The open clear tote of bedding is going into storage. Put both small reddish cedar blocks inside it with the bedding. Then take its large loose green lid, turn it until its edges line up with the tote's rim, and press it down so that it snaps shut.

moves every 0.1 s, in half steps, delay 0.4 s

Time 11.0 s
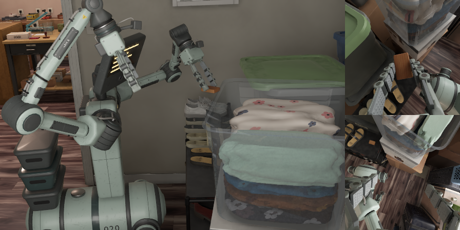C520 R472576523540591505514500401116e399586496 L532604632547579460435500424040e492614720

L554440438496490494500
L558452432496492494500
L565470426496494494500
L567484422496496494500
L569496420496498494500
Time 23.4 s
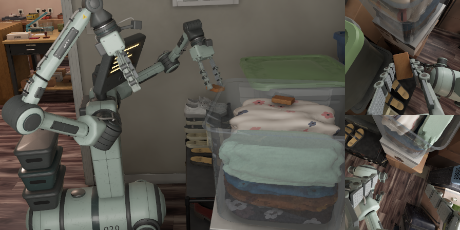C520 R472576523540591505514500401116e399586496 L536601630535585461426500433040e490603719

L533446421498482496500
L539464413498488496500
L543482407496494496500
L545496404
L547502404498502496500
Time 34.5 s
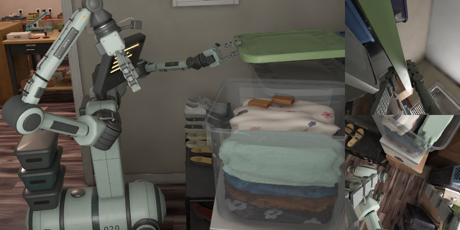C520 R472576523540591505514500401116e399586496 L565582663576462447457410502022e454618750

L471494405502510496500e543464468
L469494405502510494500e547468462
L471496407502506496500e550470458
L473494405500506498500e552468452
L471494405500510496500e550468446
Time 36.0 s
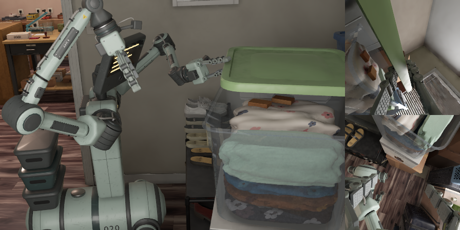C520 R472576523540591505514500401116e399586496 L542581584570470435464407505022e487583706

L473496409500506496500e517492415
L471496411500506498500e511496412
L475496421e509500426
L484498443500504496500e506504444
L491496468e503502468
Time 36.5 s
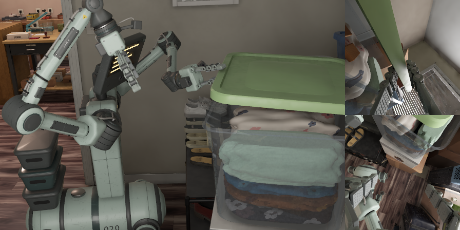C520 R472576523540591505514500401116e399586496 L534581558567471431466406506022e493578682

Le502504486
hold
hold
hold
L500498500498498494500
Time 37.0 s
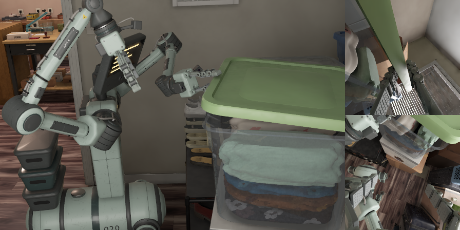C520 R472576523540591505514500401116e399586496 L530581544565473429468406507022e493577670

L500500500
L500508500498500496500
L500516502
L502520502498500498500
L502520502
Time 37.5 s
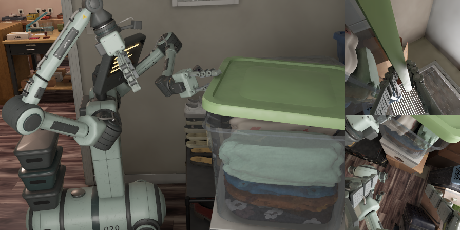C520 R472576523540591505514500401116e399587496 L530581544566472430467406506022e493577669

L498512502500498496500
L494504506500498496500
L492498506
L492496506
L496496504498498496500
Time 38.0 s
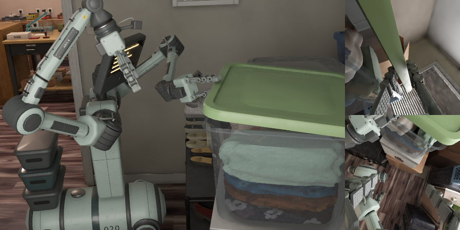C520 R472576523540591505514500401116e399587496 L530586545567473431469405506022e495580669

hold
R498498500 L498498502498498498500
L500498502498498500500
L500498500498498500500
L498498500498498500500
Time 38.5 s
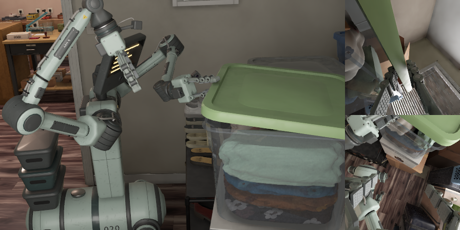C520 R472576523540591505514500401116e399587496 L529586546567473431469405507022e495580670

hold
L498498500498500498500
hold
hold
hold
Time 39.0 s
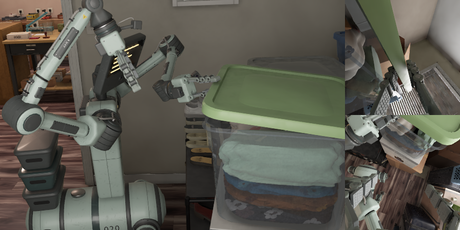C520 R472576523540591505514500401116e399586496 L529586546568474432471405508022e495580669

L500498502498502496500
hold
L500498500498504494500
hold
hold
L498496500498502496500
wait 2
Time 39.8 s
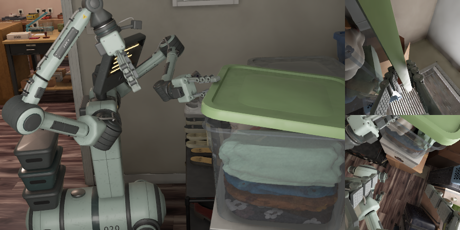C520 R472576523540591505514500401116e399586496 L529586546567473431471405508022e495580670

L498498500
L496498500500500502511
L494498500
hold
hold
hold
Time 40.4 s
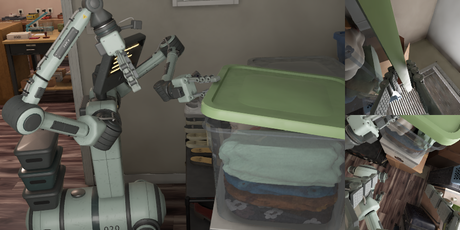C520 R472576523540591505514500401116e399586496 L529586546567474431471405508022e495580670

hold
hold
L498500500498500494500
L498500502498500488500
L496502502498500486500
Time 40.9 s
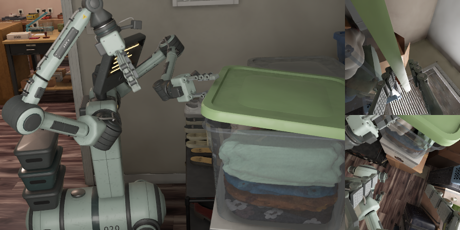C520 R472576523540591505514500401116e399586496 L528585546567474431472404508034e495580670

L492502502496500486500e502504492
L486504502498500494500e498498494
L484504503502500504500
L484504503503500516500
L480506503505500526500
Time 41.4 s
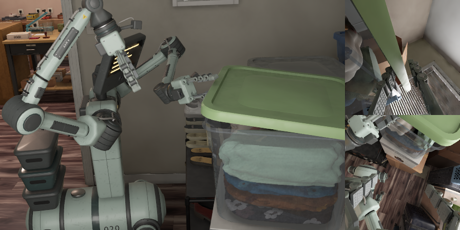C520 R472576523540591505514500401116e399586496 L528586546565466431462408510034e496582669

L478506505509500530500
L480508505509502530500
L484504503505502524500
L490502502503502516500e488484508
L494500502502502508500e492488506
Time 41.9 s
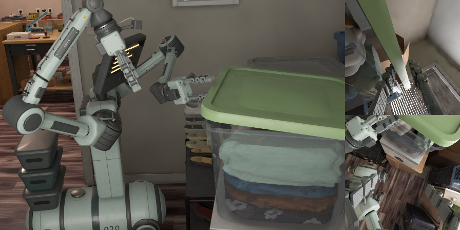C520 R472576523540591505514500401116e399586496 L525588547569478431475403506034e494578670

hold
hold
hold
L498500500500500502500
L496500500500500504500
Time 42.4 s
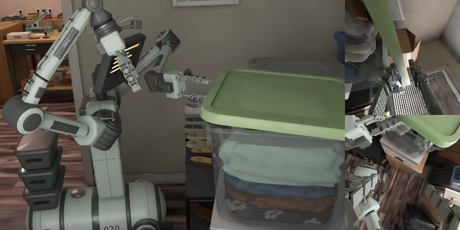C520 R472576523540591505514500401116e399586496 L522589547571492430491400502034e491574672

L494500502502500504500
L494500502502500504500
L498498500502500508500
L500498500502500512500
L502498500503500516500
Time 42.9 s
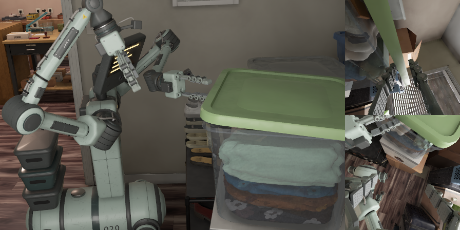C520 R472576523540591505514500401116e399586496 L521589548571495430494400501034e491574673

L504498500505500522500
L504498498507500524500
L502500498505500522500
L502506500504500514500
L500510500502500508500
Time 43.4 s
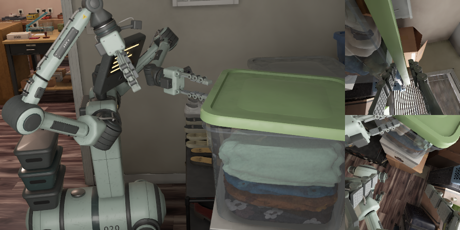C520 R472576523540591505514500401116e399586496 L522589548571507430508400498034e489572674

L500512500e498500500
L500514500e500502498
L500516500e504504498
L502518500
L500518500
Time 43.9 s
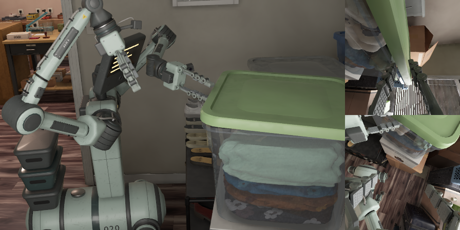C520 R472576523540591505514500401116e399586496 L522591547569518430521402495034e487570674

L500514500
hold
hold
hold
hold
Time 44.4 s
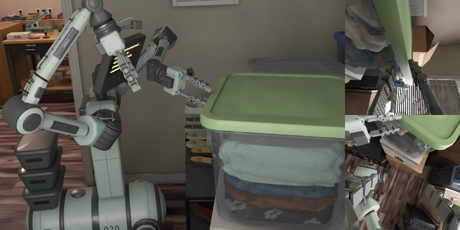C520 R472576523540591505514500401116e399586496 L522595547570517430520402495034e489572674

hold
hold
hold
hold
hold
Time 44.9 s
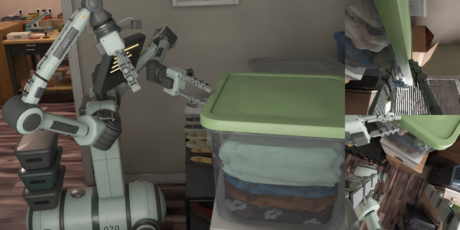C520 R472576523540591505514500401116e399586496 L522595548570517430520402495034e489572674

hold
hold
hold
hold
hold
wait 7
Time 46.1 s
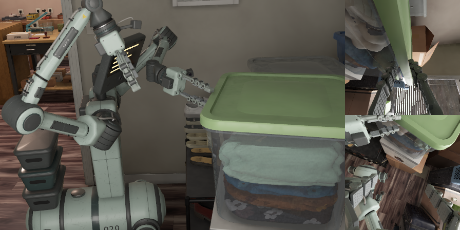C520 R472576523540591505514500401116e399586496 L522595548570517431520402495034e489572674

hold
hold
hold
hold
hold
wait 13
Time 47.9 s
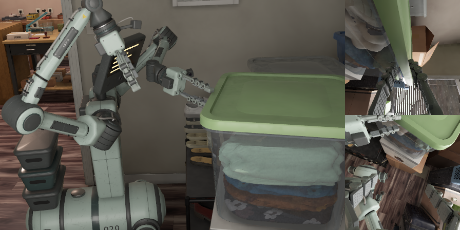C520 R472576523540591505514500401116e399586496 L522595548570517431520402495034e489572674

hold
hold
hold
hold
hold
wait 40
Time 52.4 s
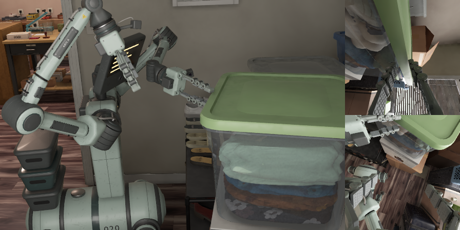C520 R472576523540591505514500401116e399586496 L522595548570517431520402495034e489572674

hold
hold
hold
hold
hold
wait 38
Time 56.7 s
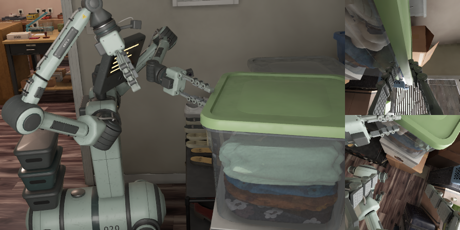C520 R472576523540591505514500401116e399586496 L522595548570517431520402495034e489572674

hold
hold
hold
hold
hold
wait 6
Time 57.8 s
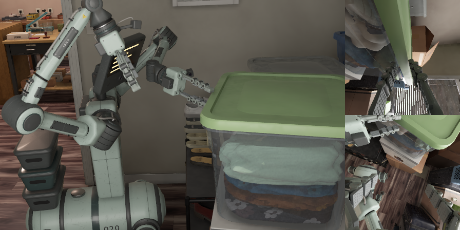C520 R472576523540591505514500401116e399586496 L522595548570517431520402495034e489572674

hold
hold
hold
hold
hold
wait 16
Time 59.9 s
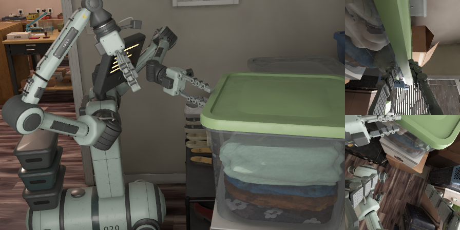C520 R472576523540591505514500401116e399586496 L522595548570517431520402495034e489572674

R516500503500502500460
R536498505500504500460
R562496512500506502460
R583494517500506502500
R595492519500506500500e556452512
R599492520502508498460e566458506
R599492518502508498460e568458512
R599492518500508500460e576462513
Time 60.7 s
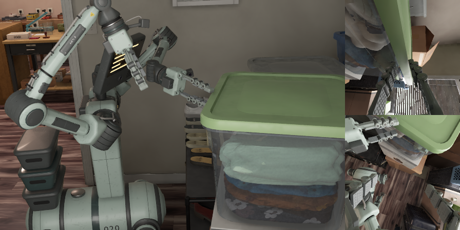C520 R484575526539592503510499400110e405578499 L522595548570517431520402495034e489572674

R599492520500508500460e580464515
R601494520502508498460e581470517
R601492520500508498460e587478517
R599492520500508498460e587480523
R599496518500508500468e585482527
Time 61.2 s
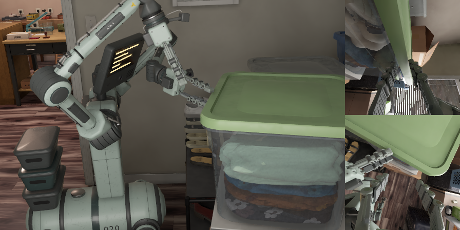C520 R509573531538593501503499400066e426566503 L522595548570517431520402495034e489572674

R600500514500506500500e583488529
R598506509502506498500e579496527
R592510507502506498500e573504523
R586516503500506498500e565504526
R582520499e561508522
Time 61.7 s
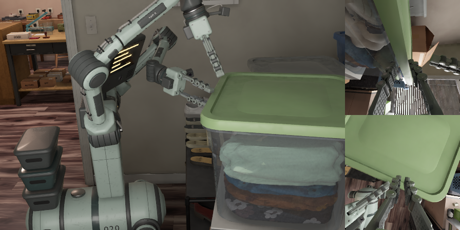C520 R539571536536593497495499400000e450560510 L522595548570517431520402495034e489572674

R580524495500504498500e563516516
R580528493500506498500e559516520
R572530495e551516520
R562530496500502498500e548522512
R542530495500502498500e530520501
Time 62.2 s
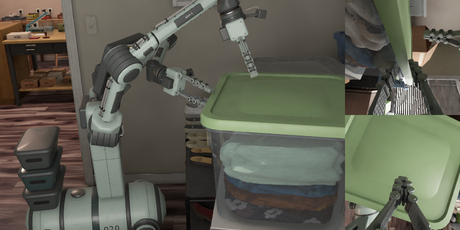C520 R560575537536593496491500400000e470562517 L522595548570518431520402495034e489572674

R522530497
R508526498
R502526498
R500518498
hold
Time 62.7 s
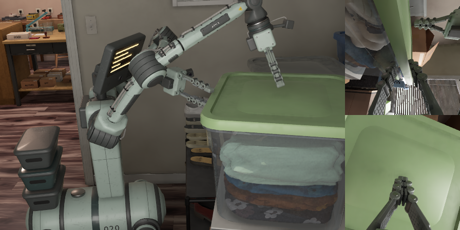C520 R576583536537593495488500401000e481566520 L522595548570518431520402495034e489572674

hold
hold
hold
R502500498
hold
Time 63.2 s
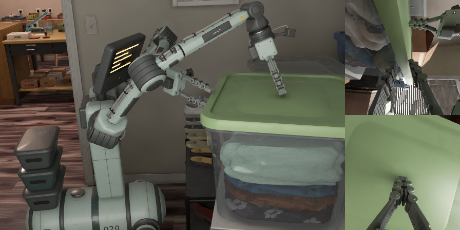C520 R577587536537593495488500401000e480567518 L522595548570517431520402495034e489572674

R502502498
hold
hold
hold
hold
R502504498
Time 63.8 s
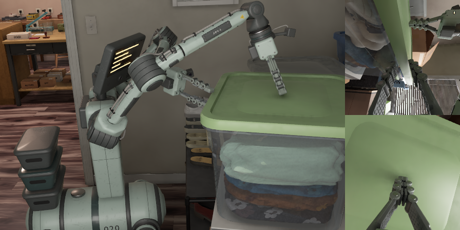C520 R577587536537593495488500401000e480568518 L522595548570517430520402495034e489572674

R502510498
R500514498
R500514500
R502520498
R504524498
R506530498
